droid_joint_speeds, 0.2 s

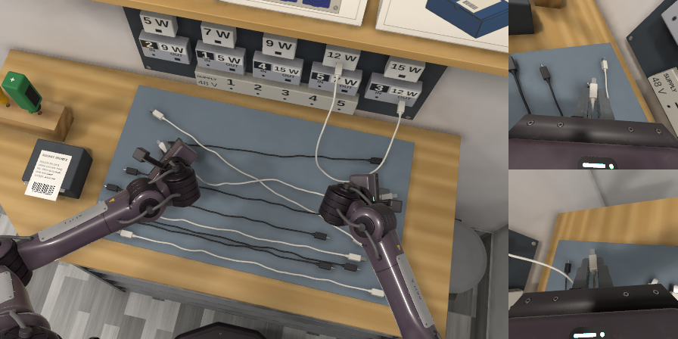R joints 25 35 -37 98 -39 -92 -28, 559 -286 102, 44 -54 -72, -90 -25 -36, 13. L joints 32 41 -59 102 -4 -84 -54, 568 229 94, 59 43 -68, 79 -49 38, 13. Torso joints 780. Base. Camera 149 -68 1202, 35 7 -93, 21 -98 0

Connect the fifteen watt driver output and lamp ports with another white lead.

[-0.22, 0.46, 0.13, 0.59, 0.01, 0.65, 0.16, 1.00, -0.11, 0.27, 0.04, 0.39, 0.11, 0.49, 0.14, 1.00, 0.000, 0.000, 0.000, 0.00]
